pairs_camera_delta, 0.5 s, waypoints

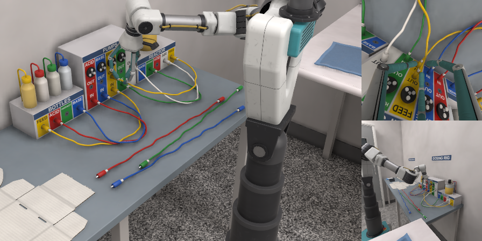R -208 -155 1868, -25 70 67, -57 45 -69, 28, tips 0 -20 199, 18 10 199, -18 10 200. Base. Camera 1795, 3 -83 -55

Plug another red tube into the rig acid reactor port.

position x=+63 y=+1 z=-15 rotation rx=-6.5 ry=+15.1 rz=+10.5 grip=-1 thumb thumb_x=+0 thumb_y=+0 thumb_z=+0 index index_x=+1 index_y=+0 index_z=+1 middle middle_x=+1 middle_y=+0 middle_z=+0 | base forward=+0 left=+0 turn_left=+0.0
